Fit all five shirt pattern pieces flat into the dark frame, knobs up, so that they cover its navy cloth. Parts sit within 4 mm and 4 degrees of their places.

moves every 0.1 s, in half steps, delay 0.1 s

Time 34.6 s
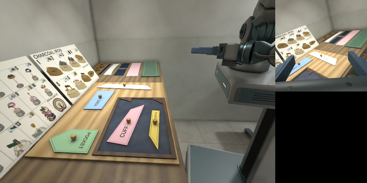C525 R557527384434507575575518564110e606437352

hold
B503500506
B510500520
B520501540
B527501556
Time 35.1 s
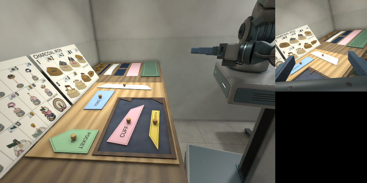C525 R554527380431506572571518568110e605437351

R499500498 B530502561
B529502557
B524501547
B515501528
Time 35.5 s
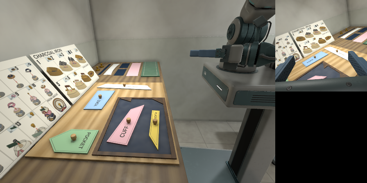C525 R547527369420507559559518579110e602437349

R501500502
hold
hold
R498500501
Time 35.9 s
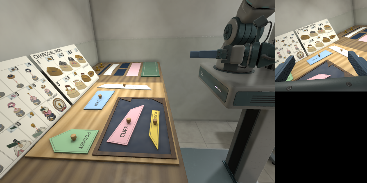C525 R547527368419506558558518580110e602437349

hold
hold
R496502501496502501460
R490506501490506501460
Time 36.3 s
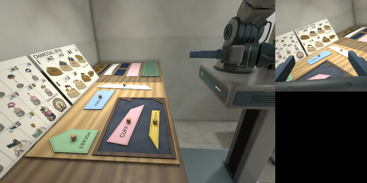C525 R547527368419507558558519579099e602437349

R483510501480512501460
R474516501469518503479
R464524501459524504500
R457530502451528505500
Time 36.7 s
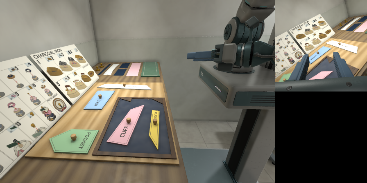C525 R541530368426518565567535566049e597435351

R453534501447532506500
R452536499444532506500
R453538498443532507500
R452540496443532507500
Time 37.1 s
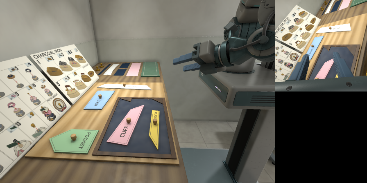C525 R530539368443545568576560524049e590433356

R451542495444532506500
R451544495444532506500
R452546493444532506500
R451546492444532506500
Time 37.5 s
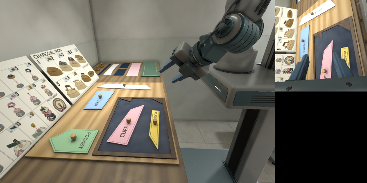C525 R521547367454566559575565486049e582433361

R450548490444532506500
R450550490443532507500
R450550490443532507500
R448550489444532506500
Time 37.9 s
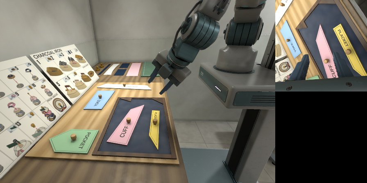C525 R511558365462584538563553444049e574434365

R447552490444532506500
R447554490443530507500
R448552489443530507500
R450550488447530506500
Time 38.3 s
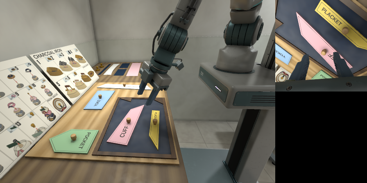C525 R500569363464593510545527415049e563438367

R457546489454526505500
R464538491464520504500
R478524495474514504500
R486514496484508503500
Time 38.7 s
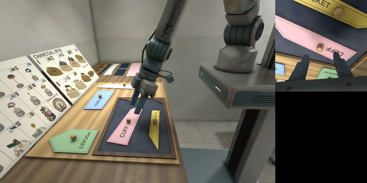C525 R492577361461591490529502404049e553444369

R496506498493502501500
R499502498497500500500
hold
hold
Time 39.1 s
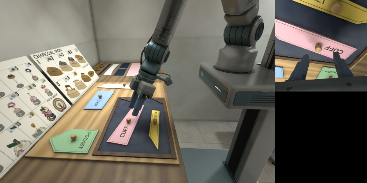C525 R491578361461591488528500404049e552445370

R494512502
R488526505
R480540504
R477548501
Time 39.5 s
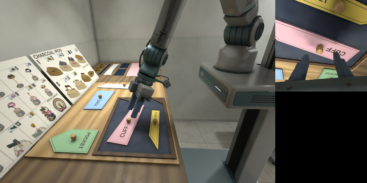C525 R489583362461591488529500404049e548449368

R482544500
R486532499
R493516498
hold
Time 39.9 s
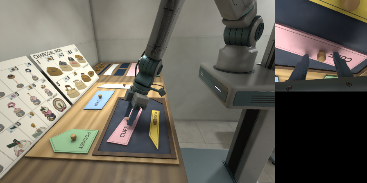C525 R486590361461591488528500404049e544456365

R500500500
R500498500500500500460
R500500500500500500460
R500500500500500500465
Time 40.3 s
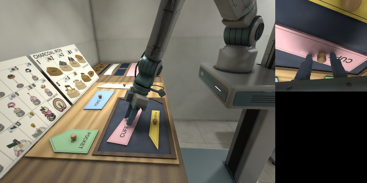C525 R486590361461591488529500404017e544456365

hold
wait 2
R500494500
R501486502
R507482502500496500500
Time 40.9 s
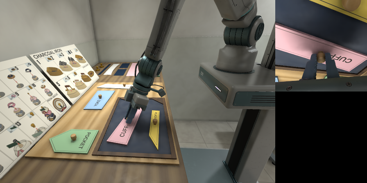C525 R486589361461591488528500404017e544455366

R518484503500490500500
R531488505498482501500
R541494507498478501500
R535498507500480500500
